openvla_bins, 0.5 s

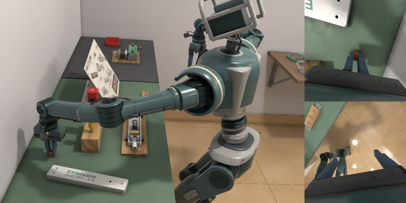R 235 -215 1775, -9 87 49, 53 -37 76, 110. L -407 202 1298, -7 87 48, -98 -14 11, 13. Base. Camera 862, 8 -87 -49

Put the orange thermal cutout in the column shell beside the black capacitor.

128 128 128 128 128 128 255 140 105 114 127 135 132 16 128 128 128
